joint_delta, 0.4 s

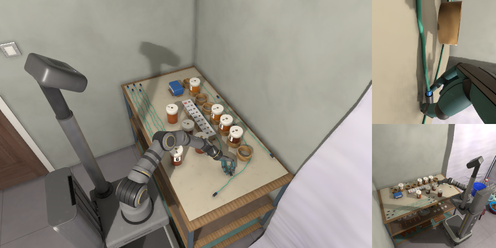R joints -40 73 -31 71 -45 41 64, 602 32 19, -9 -69 -72, 98 -19 6, 14, tips 10 20 104, 13 58 105, 5 36 62. Torso joints 566. Base. Camera 58 -501 1187, 30 61 -73, 90 -43 0

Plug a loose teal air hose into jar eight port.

R501503499500499497503486t503505500i500493500m500500499 B500500500
